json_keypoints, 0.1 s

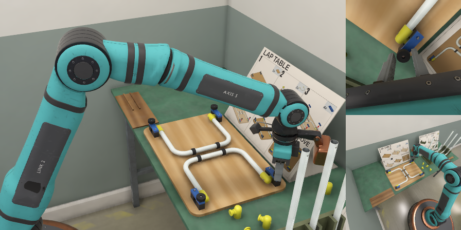R 810 -221 760, 0 -1 -100, 67 74 0, 33. Camera 138 -903 1546, 36 76 -54, 90 -44 -1
{"arm": {"points": [810.1, -219.9, 879.9, 792.3, -240.5, 760.0, 828.0, -200.8, 759.8]}}

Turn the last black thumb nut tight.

{"arm": {"points": [808.9, -220.9, 879.4, 799.3, -223.6, 759.3, 818.9, -217.8, 759.4]}}
